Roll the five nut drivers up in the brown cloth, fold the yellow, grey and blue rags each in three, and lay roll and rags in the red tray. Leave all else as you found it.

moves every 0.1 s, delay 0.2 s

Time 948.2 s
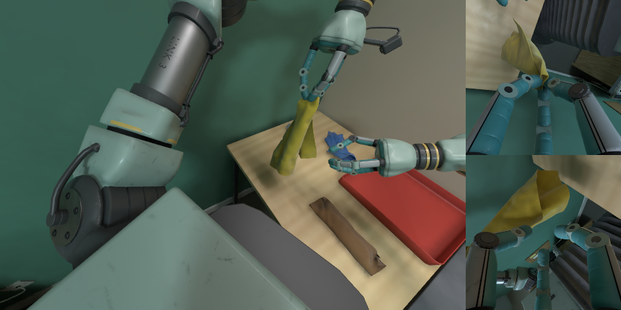C551 R571588318418547534488544411036t500474646i522513647m478513647e625577230 L547549338475591467493464407001t500507648i508495648m493497648e493503338

R484502504
R486503504
R487504503
R488505503
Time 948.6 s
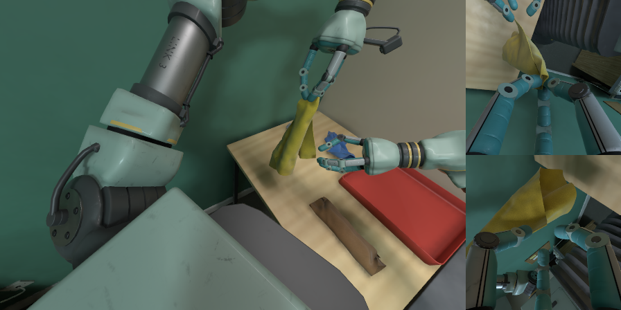C551 R565589320418547534488544411036t500474646i522513647m478513647e623579233 L547549337475591466493464407001t500507648i508495648m493497648e494503338

R489505503
R490504503
R491503503
R494502501
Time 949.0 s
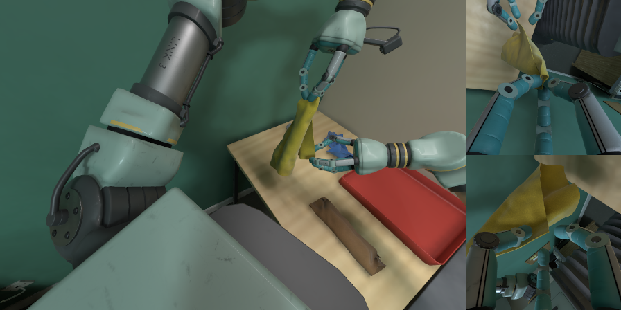C551 R561591322418547534488544411036t500474646i522513647m478513647e622581235 L547549337475591466493464407001t500507648i508495648m493497648e494503338

hold
hold
hold
Rt500504500i496498500m503498500
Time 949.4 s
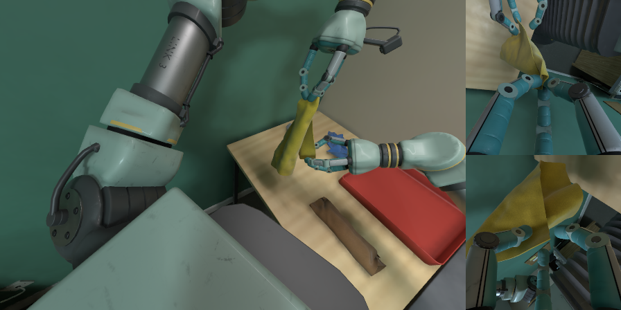C551 R559592323418547534488544411036t500474646i522513647m478513647e621582236 L547549337475591466493464407001t500507648i508495648m493497648e494503338

Ri496497500m504498500
Rt500505500i496497500m504498500
Rt500505500i496497500m504497500
Rt500504500i496498500m504497500
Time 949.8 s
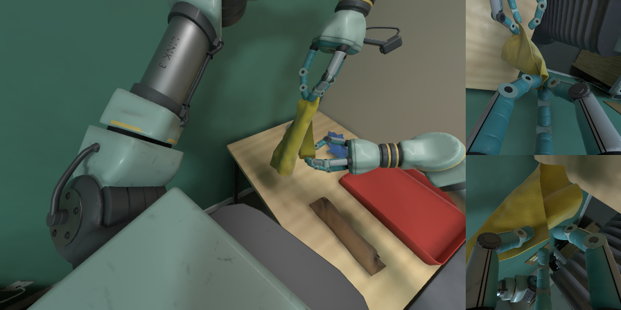C551 R559592323418547534488544411029t500477646i519511647m480512647e621582236 L547549338475591466493464407001t500507648i508495648m493497648e494503338

Rt500504500i495498500m504497500
Rt500504500i495498500m505498500
Rt500504500i495497500m505498500
Rt500504500i495497500m505498500
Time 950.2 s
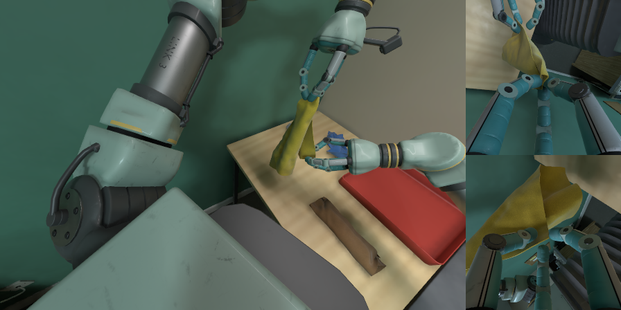C551 R559592323418547534488544411019t500483646i515509647m484509647e621582236 L547549338475591466493464407001t500507648i508495648m493497648e494503338

Rt500505500i495497500m505497500
Ri495497500m505497500
Rt500505500i495497500m505497500
Rt500505500i495497499m505497499
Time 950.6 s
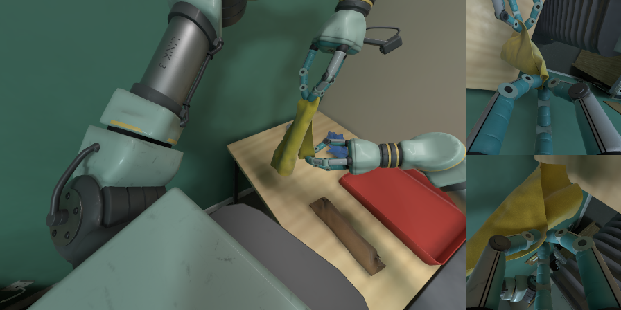C551 R559592323418547534488544411007t500488646i509506647m490506647e621582236 L547549338475591466493464407001t500507648i508495648m493497648e494503338

Rt500505500i495497499m505497499
Rt500506499i494496499m506496499
Rt500501499
Ri495496498
Rt500508496i492495495m508495495
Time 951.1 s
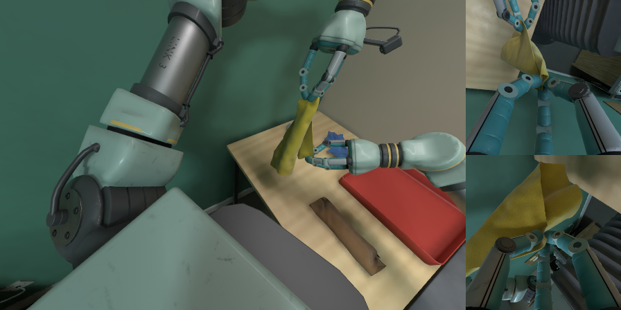C551 R559592323418547534488544411001t500491648i507505648m493505648e621582236 L547549338475591466493464407001t500507648i508495648m493497648e494503338

Rt500513495i487493492m512493492
Rt500516493i484491489m515491489
hold
hold
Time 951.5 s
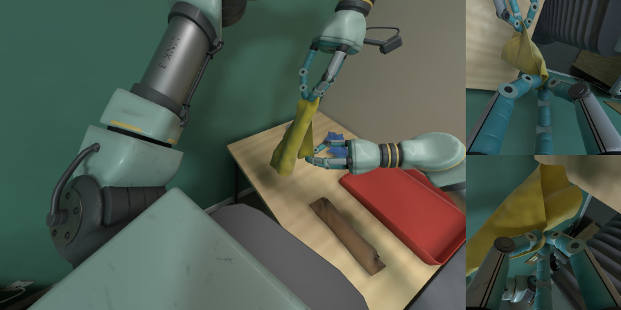C551 R559592323418547534488544411000t500490648i506504649m494504648e621582236 L547549338475591466493464407001t500507648i508495648m493497648e494503338

hold
hold
hold
hold
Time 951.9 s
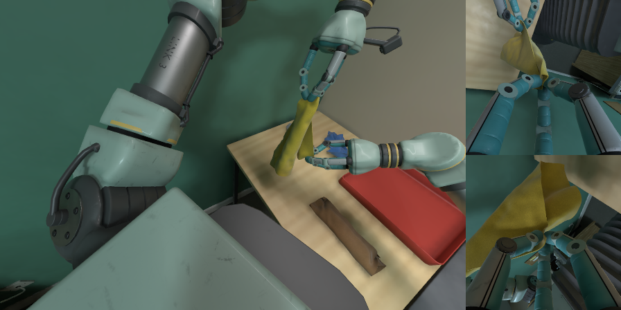C551 R559592323418547534488544411000t500491648i505505649m495505648e621582236 L547549337475591466493464407001t500507648i508495648m493497648e494503338

hold
hold
hold
hold
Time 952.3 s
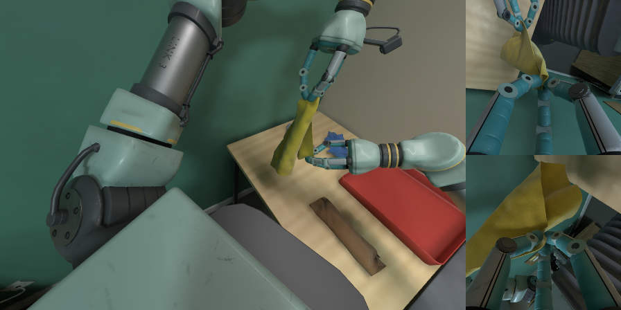C551 R559592323418547534488544411000t500491648i505505649m495505648e621582236 L547549337475591466493464407001t500507648i508495648m493497648e494503338

hold
hold
hold
hold
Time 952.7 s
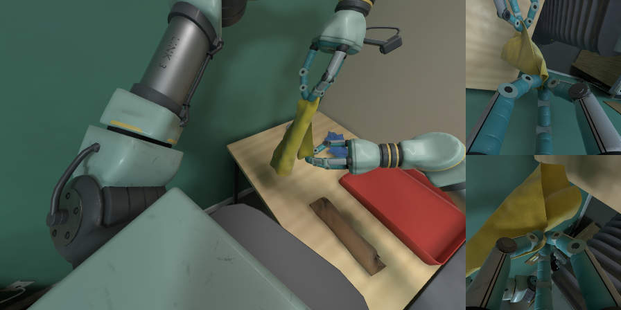C551 R559592323418547534488544411000t500491648i505505649m495505648e621582236 L547549337475591466493464407001t500507648i508495648m493497648e494503338

R498496498499502496500 L496501502501500499500
R496493497497504493500 L493502505502500497500
R495488496496506489500 L490504509503499495500
R494487495495506487500 L488505511503498494500
R494486494495507485500 L487506513503498494500t500487493
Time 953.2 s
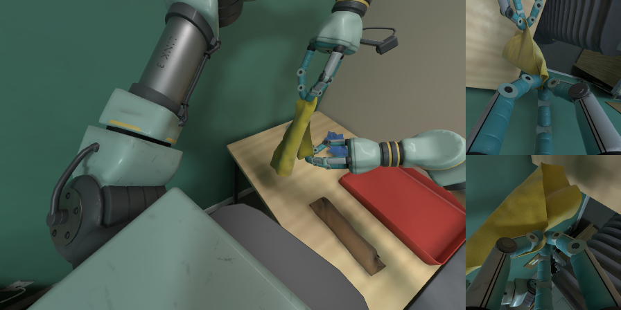C549 R557588325422551535488543411000t500492648i505505649m495505648e620577239 L545547342477592468492465407001t500507648i508495648m493497648e490500342

R494486494494507485500 L487507513503498494500
R494485494494508485500 L487507513503498494500
R494485495494507485500 L487507512503498494500
R493484495493507485500 L487508511504498495500
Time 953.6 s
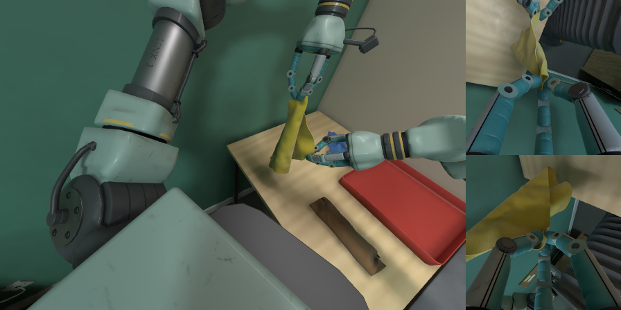C551 R557587321436567538487539409000t500492648i505505649m495505648e624569237 L542553344484594471492469405001t500507648i508495648m493497648e484505343

R493484495492507486500 L487509510504498495500
R492482495492507486500 L487509510504497495500
R492482496492507487500 L487509510504497495500
R491481496491507487500 L487510509505497495500
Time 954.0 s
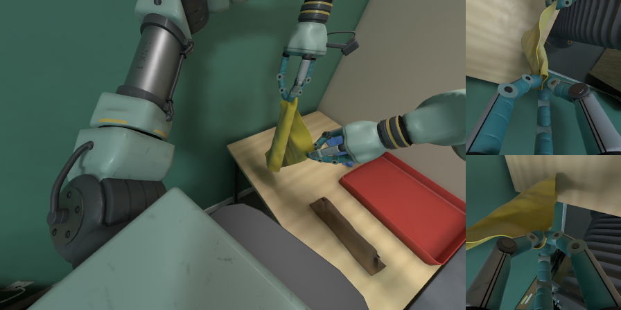C551 R555582319452580536485533407000t500492648i505505649m495505648e623556243 L538556348491596475492474404001t500507648i508495648m493497648e476508347

R491481497490507487500 L488511509505498495500
R490480496490507487500 L488512508505497495500
R490480497490507487500 L488512508504497496500
R491479496490507487500 L488512508505497496500
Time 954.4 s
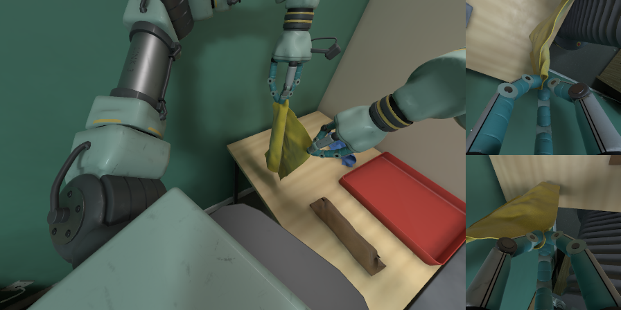C551 R553576318469590530482525405000t500492648i505505649m495505648e619541250 L534560353498598480494480402000t500507648i508495648m493497648e467511350

R491480497490507488500 L488511508505498496500
R492483496491506490500 L490509507504498496500
R494486497493505492500 L492507505503498497500
R497491497496503495500 L495504502
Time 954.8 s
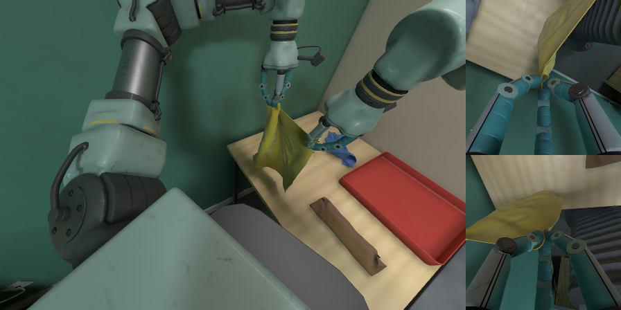C551 R550570317486597520477516404000t500492648i505505648m495505648e609526256 L530565356504599486497486401000t500507648i508495648m493497648e459515352

hold
hold
hold
hold
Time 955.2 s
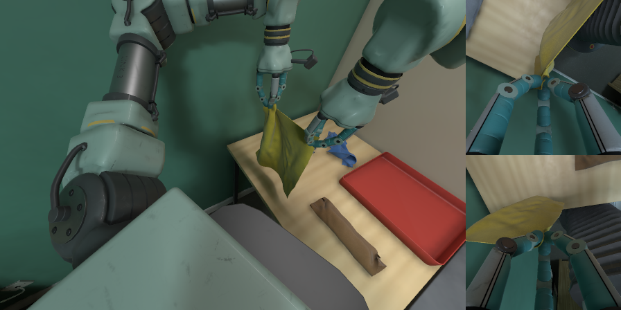C551 R549567317492599515474513404000t500491648i505505648m495505648e604519259 L529567358506599488498488401000t500507648i508495648m493497648e456517353

hold
hold
hold
R500499498
